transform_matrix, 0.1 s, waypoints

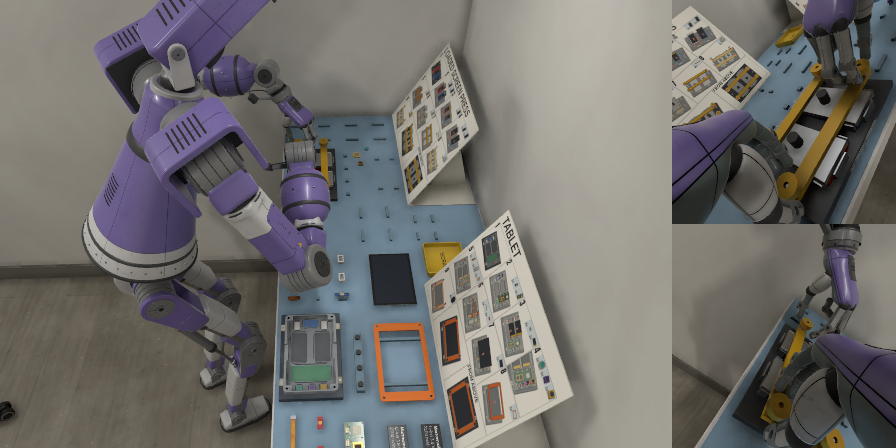R 330 34 54, 0 0 -100, 48 88 0, 37, tips 15 20 125, 24 72 125, 6 73 125, -10 40 66. L 420 202 56, 0 0 -100, -52 85 0, 38, tips 15 -20 124, 24 -73 126, 6 -73 125, -10 -41 66. Base. Camera -151 -986 1112, 34 58 -74, 86 -51 0
right matrix: -0.879 0.476 -0.001 0.330 0.476 0.879 0.000 0.034 0.001 -0.001 -1.000 0.054; gripper: 0.037; thumb: 0.015 0.020 0.125; index: 0.024 0.072 0.125; middle: 0.006 0.073 0.125; ring: -0.010 0.040 0.066
left matrix: -0.855 -0.519 -0.003 0.420 -0.519 0.855 0.004 0.202 0.001 0.005 -1.000 0.056; gripper: 0.038; thumb: 0.015 -0.020 0.124; index: 0.024 -0.073 0.126; middle: 0.006 -0.073 0.125; ring: -0.010 -0.041 0.066
base: 0.000 0.000 0.000

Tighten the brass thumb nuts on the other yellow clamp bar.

right matrix: -0.879 0.477 -0.002 0.325 0.477 0.879 0.001 0.029 0.002 0.000 -1.000 0.054; gripper: 0.018; thumb: 0.015 0.031 0.125; index: 0.024 0.063 0.125; middle: 0.006 0.063 0.125
left matrix: -0.856 -0.517 -0.003 0.418 -0.517 0.856 0.004 0.210 0.001 0.005 -1.000 0.056; gripper: 0.016; thumb: 0.015 -0.033 0.124; index: 0.024 -0.060 0.126; middle: 0.006 -0.061 0.125
